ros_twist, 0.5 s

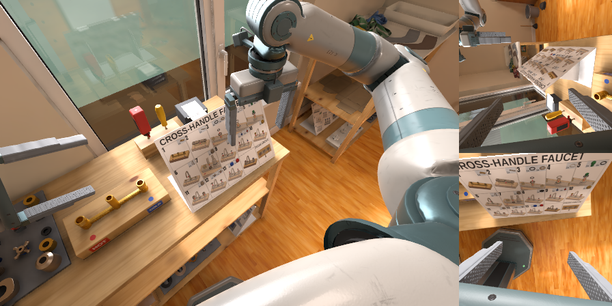R 431 -254 350, 0 0 -100, 0 -100 0, 128. L 481 141 365, 34 -86 -39, -19 34 -92, 128. Base. Head -25 52. Camera 122 -32 745, 55 -26 -79, -43 -90 0

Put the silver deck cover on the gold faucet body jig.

right_twist: {linear: {x: 0.000, y: 0.000, z: 0.000}, angular: {x: 0.00, y: 0.00, z: 0.00}}
right_gripper: {position: 0.128}
left_twist: {linear: {x: 0.010, y: -0.007, z: 0.028}, angular: {x: 0.01, y: -0.21, z: -0.16}}
left_gripper: {position: 0.128}
cmd_vel: {linear: {x: 0.000, y: 0.000}, angular: {z: 0.000}}
head: {pan: 0.00, tilt: 0.00}
